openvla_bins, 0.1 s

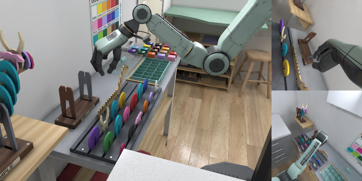R -122 -82 1021, -18 79 58, -90 10 -42, 14, tips 20 39 148, 31 73 150, 8 73 150, -13 48 79. Base. Camera 580, 3 -87 -50

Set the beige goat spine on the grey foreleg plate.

131 133 132 126 141 135 31 128 128 128 128 128 128 128 128 128 128 128 128 128 128 128
